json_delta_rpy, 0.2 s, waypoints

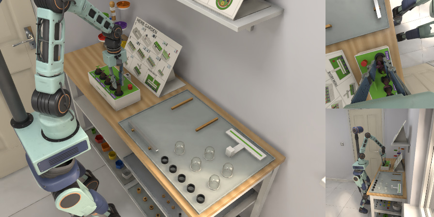R 389 167 143, -1 0 -100, -100 0 1, 25. Base. Camera -151 -935 1058, 44 60 -67, 80 -60 0

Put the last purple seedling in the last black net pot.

{"arm": {"position": {"x": 0.0, "y": 0.0, "z": -23.0}, "rotation": {"roll": 0.0, "pitch": -0.1, "yaw": 0.0}}, "base": {"forward": -0.2, "left": 0.0, "turn_left": 0.0}}
